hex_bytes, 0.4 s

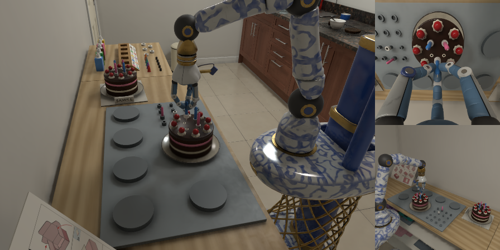R 5 451 813, 1 100 2, -29 2 -96, 6, tips 0 -11 146, 10 5 146, -8 5 146. Base. Camera 645, 1 55 84, 100 -2 0

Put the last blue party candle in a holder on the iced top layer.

86B8AD86F8127EE806FFF800800800800800800800800800800800800
